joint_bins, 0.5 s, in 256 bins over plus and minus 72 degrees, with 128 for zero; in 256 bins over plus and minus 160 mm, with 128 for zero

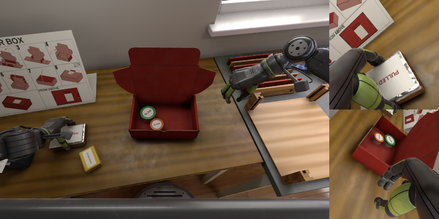R joints 65 63 -70 97 111 -70 -62, 434 -251 944, -1 0 -100, 4 100 0, 21, tips 15 28 124, 24 64 125, 7 65 125, -10 40 66, -21 39 60. L joints 46 87 -91 125 12 -45 89, 346 374 820, 1 -1 -100, -98 -19 -1, 85, tips 15 3 125, 24 -97 126, 6 -96 125, -10 -41 58, -22 -41 53. Torso joints 452. Base. Head 0 57. Camera 92 0 1408, 54 0 -84, 0 -100 0

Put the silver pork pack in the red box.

128 128 128 128 128 128 128 56 128 128 128 128 128 128 128 128 128 128 128 128 128 128 128 135 139 137 140 149 123 112 186 127 129 128 128 128 128 128 128 128 128 127 127 128 127 127 128 128 128 128 128 128
